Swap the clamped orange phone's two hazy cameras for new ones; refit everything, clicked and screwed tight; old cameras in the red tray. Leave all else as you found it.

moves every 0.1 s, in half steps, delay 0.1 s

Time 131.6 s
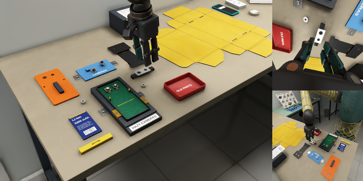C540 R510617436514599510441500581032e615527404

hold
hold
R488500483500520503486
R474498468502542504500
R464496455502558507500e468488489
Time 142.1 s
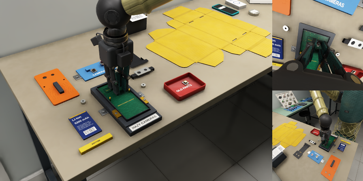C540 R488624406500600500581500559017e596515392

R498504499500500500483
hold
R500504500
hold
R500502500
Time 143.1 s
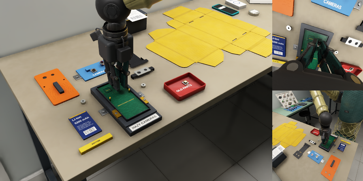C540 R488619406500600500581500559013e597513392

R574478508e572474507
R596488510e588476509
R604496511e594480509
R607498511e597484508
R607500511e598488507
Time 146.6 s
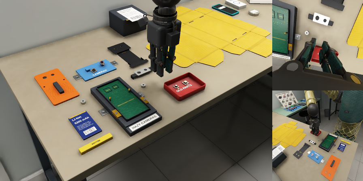C540 R518615419502600501582498557022e625509395

R411498541503502500500e416528499
R411498541504502498500e414532497
R410498539e414536495
R411498541503502500500e412538491
R413498539503504500500e411544488
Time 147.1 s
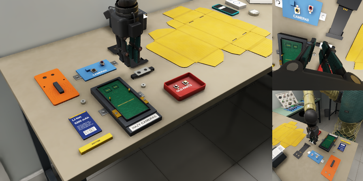C540 R494614431504600502583496556022e600518395

R419502537506504499500e417548487
R429512531
R457524520
R486532509
R500522503
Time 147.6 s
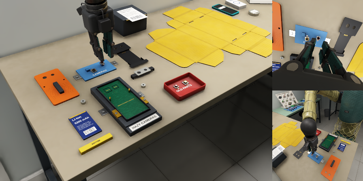C540 R475616439505600503584494554022e580530393

hold
hold
hold
R500500500
R500506500498496503490
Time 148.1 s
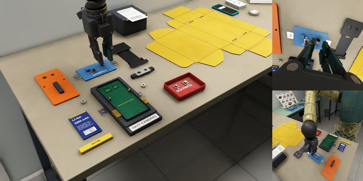C540 R474620440505600504584494554022e579531393

R500518503492490507500
R502526504492488507500
R502526501
R500516497499498502500
hold
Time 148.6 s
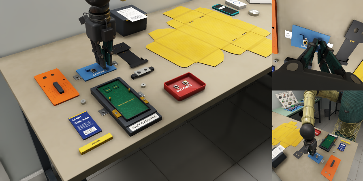C540 R475625440500600500580500559012e581535396

R502500501
hold
hold
R500500500500500500496
hold
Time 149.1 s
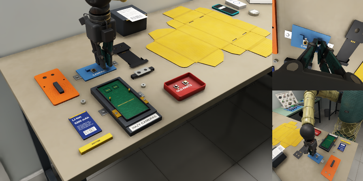C540 R475625440500600500580500560012e582535396

R500500500500500500496
hold
hold
hold
R500482500
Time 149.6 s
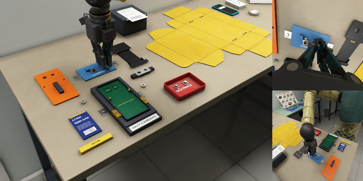C540 R475625440500600500580500560009e582535396

R501464496
R507452478e518468496
R518456456e532458497
R529470432e542446494
R536490409e544442491
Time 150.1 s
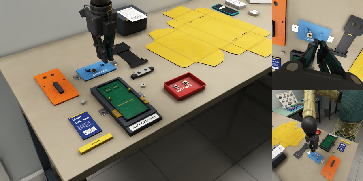C540 R477617436500600500580500559009e586528395

R539498399500502500500e546444489
R539502402e538452489
R535510418e527466491
R524522438e515480494
R514532465e502500501
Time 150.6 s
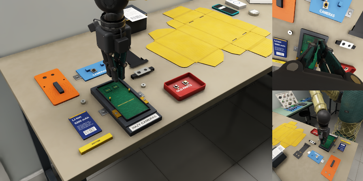C540 R487617409500600501581500559009e597514392

R504532488
R501520498
R499506502
hold
hold
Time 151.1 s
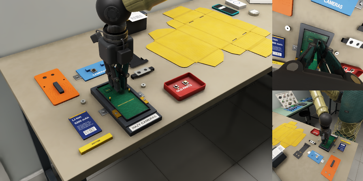C540 R488622406500600500581500559009e597514392

hold
R501500498498500499500
R501502498
R500506500
R498510499
R500508497
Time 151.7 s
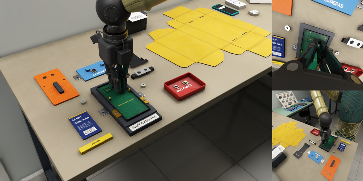C540 R488623406500600500581500559009e596515392

hold
hold
R501510498
R501518498
R500526500
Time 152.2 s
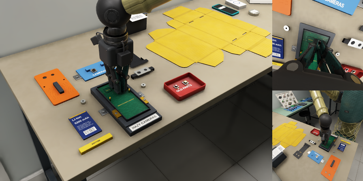C540 R488624406500600500581500559009e596515392

R500532500
R500534500
hold
hold
R500524500
R500514500e500514507
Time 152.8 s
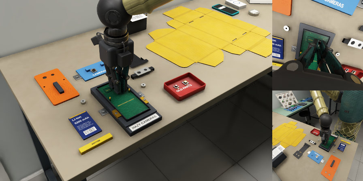C540 R488624406499600501581500559009e596515392

R500506500
R500498500
hold
R500496497
hold
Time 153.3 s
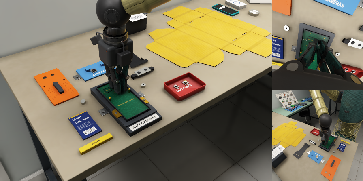C540 R488624406500600500581500559009e596515392

hold
R501498498500500500511
hold
hold
hold
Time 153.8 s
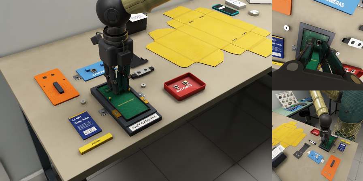C540 R488623406500600500581500559020e596515392

R496488502
R495466504
R483460519498500499500
R464470548495498496500e471532508
R445488569492496494500e450558512
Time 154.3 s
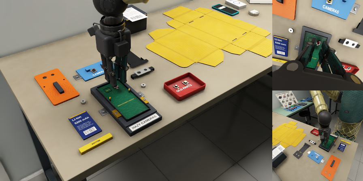C540 R486617409501600499581500559020e596514391

R436500577491494496500e434568508
R438504576494494495500e427570500
R442508569495496496500e425572496
R457520553497496498500e441564495
R479534527
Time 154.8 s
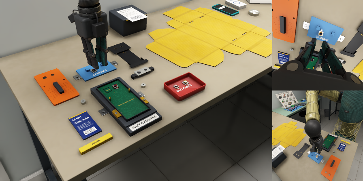C540 R470617429506599491578501563020e578532393

R495530506
R500514500
hold
hold
hold
R501510498500500500494
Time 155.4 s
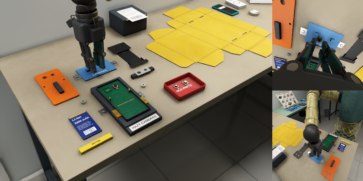C540 R469622431506599491577501563020e574538393

R505520496501498498500
R505522496
R502516497
hold
R500502500
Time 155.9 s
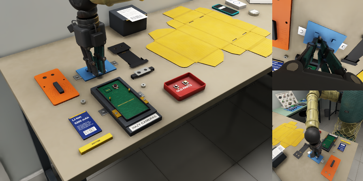C540 R469626431507599492577500564014e574539393

hold
hold
R500500500500500500495
hold
hold
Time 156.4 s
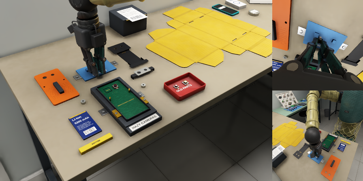C540 R469626431507599492577500564011e574539393

hold
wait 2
R500484500500500500495
R500466500500498500495
R501452496500484500495
R503452490500464500500e508482499
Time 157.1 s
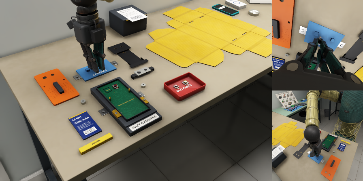C540 R469622431507599492575500566010e574537393

R505468486500442500500e512490504
R509484482498426499500e512492504
R509492479498420499500e514494505
R509496479500416500500e517494508
R509498479500416500500e520494507
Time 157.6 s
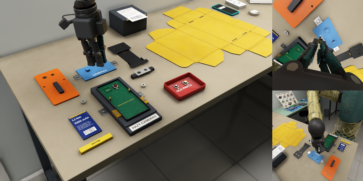C540 R471615427510599497530500595010e578534393

R510500480500416500500e521494509
R510500477498414499500e524498511
R510500477498414499500e525502514
R509500479500416500500e528500513
R509500479500416500500e528500513
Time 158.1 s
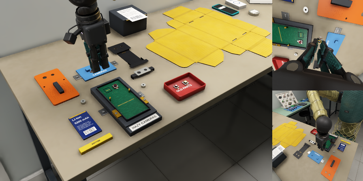C540 R474615420509599506444500583010e584533396

R509498479498414499500e532502514
R509500479498414499500e531506516
R509500479499416502500e532506517
R510500477499416502500e534510518
R509500479498416499500e531516519
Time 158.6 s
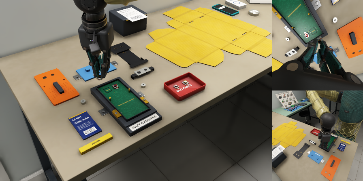C540 R476615414501599511401499516010e592533400

R509504479498418499500e527518518
R507510480500428500500e525520517
R505516484500440500500
R502524491500464500500
R501530496500486500500
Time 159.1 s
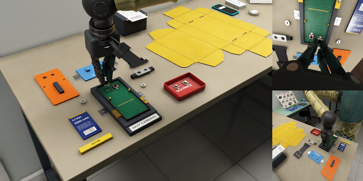C540 R478618409495599509413500451010e599538404

R501520498
R500506500
hold
hold
R500500500502500501500
R501502498503500502500
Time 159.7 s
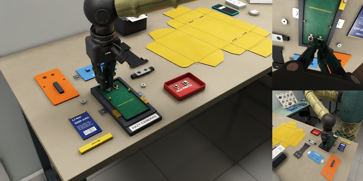C540 R478621409494599509414500449010e599540405

R501506498
R501508498
R500506500
R500502500
hold
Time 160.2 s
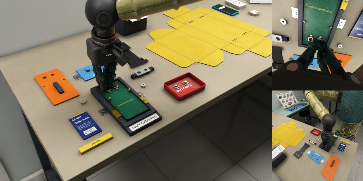C540 R478623409493599511414500449010e600540405

hold
R500510500
R500520500e499514504
R498526499e496518505
R498532499
R498534499
hold
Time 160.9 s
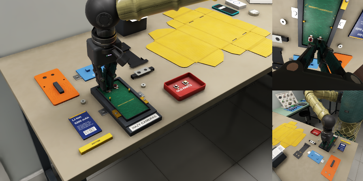C540 R478623409493599510414499449010e599541405

hold
R498524499
R498514499
R498506499
R498498499
R498496499
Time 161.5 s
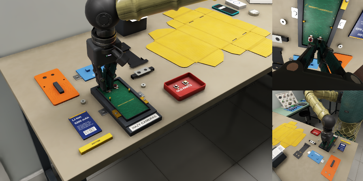C540 R478623409494599510414500449010e600540405

hold
hold
R498496499502500501510
R498496499502500501506
hold
hold
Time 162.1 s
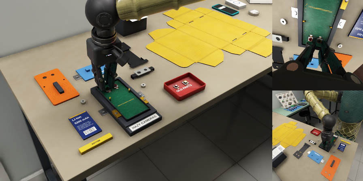C540 R478623409493599511414500449017e600539405

R500494500
R500482500
R500472500e506494499
R500472500
R500480500
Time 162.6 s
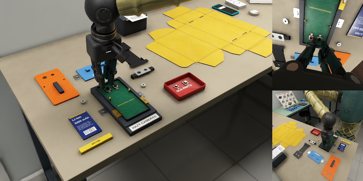C540 R478619409493599511414500449016e600538405

hold
hold
R500500500
hold
R506498505500510500519
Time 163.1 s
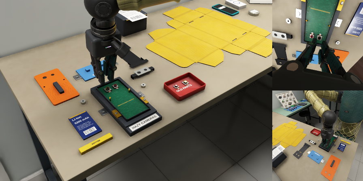C540 R478616409493599511414500449016e601537404

R519498515500526500500
R534498528501544498500e517486501
R548498539503562500500e526484502
R555500547503572500500e527480501
R556498548503574500500e526480499
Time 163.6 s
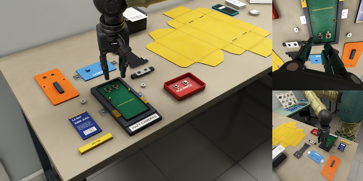C540 R487616416498599514401500486035e605534405

R556496548503576500500e526482499
R556498548503576500500e523484500
R556498548504576498500e521486499
R556498545504576498500e521486499
R550506540501568498500e517492501
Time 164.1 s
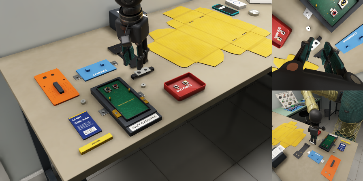C540 R503616429509599514417500555035e612529404

R542516534501556498500e515500504
R526526522501536498500e506508505
R511534508501514498500e499514504
R502528501
R500514500500500500500
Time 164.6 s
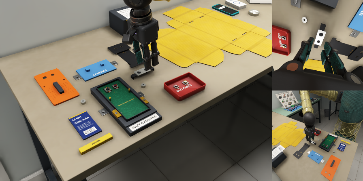C540 R511622436514599510442500581035e615530405

hold
hold
hold
R498506499500500500496
R500512497
R500514500
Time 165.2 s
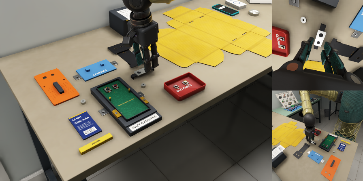C540 R511623436514599510442500581035e615531406

R500512500502500501500
R498508499
hold
hold
hold
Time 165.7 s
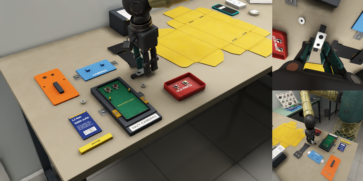C540 R511626436513599510442499581031e615532406

R500498500500500500490
hold
hold
R501500498
R500490497
R498470499
